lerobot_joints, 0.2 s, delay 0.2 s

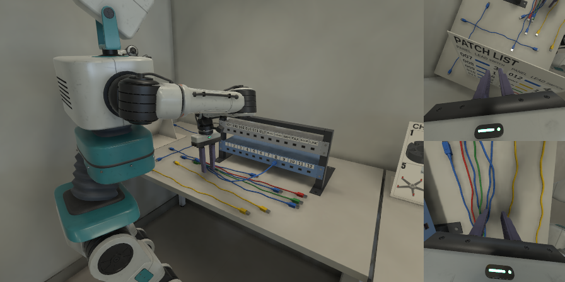R joints 83 6 -106 85 -97 77 -9, 423 0 26, 0 -9 -100, -100 0 0, 38. L joints 138 91 -121 88 -77 93 135, 414 525 269, 24 -24 -94, -70 -71 0, 23. Torso joints 347. Base. Camera -152 -754 530, 58 73 -36, 78 -62 0
{"right_j1.pos": 82.7, "right_j2.pos": 6.1, "right_j3.pos": -106.5, "right_j4.pos": 84.8, "right_j5.pos": -96.9, "right_j6.pos": 77.3, "right_j7.pos": -9.3, "right_grip.pos": 30, "left_j1.pos": 138.5, "left_j2.pos": 90.7, "left_j3.pos": -121.4, "left_j4.pos": 87.6, "left_j5.pos": -76.6, "left_j6.pos": 93.4, "left_j7.pos": 134.9, "left_grip.pos": 18, "t1.pos": 347.5, "forward.pos": 0.0, "left.pos": 0.0, "turn_left.pos": 0.0}

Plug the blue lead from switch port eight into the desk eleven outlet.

{"right_j1.pos": 84.2, "right_j2.pos": 6.6, "right_j3.pos": -105.4, "right_j4.pos": 86.0, "right_j5.pos": -95.7, "right_j6.pos": 78.7, "right_j7.pos": -9.1, "right_grip.pos": 30, "left_j1.pos": 138.5, "left_j2.pos": 90.7, "left_j3.pos": -121.4, "left_j4.pos": 87.6, "left_j5.pos": -76.6, "left_j6.pos": 93.4, "left_j7.pos": 134.9, "left_grip.pos": 18, "t1.pos": 347.6, "forward.pos": -0.1, "left.pos": 0.0, "turn_left.pos": 0.0}
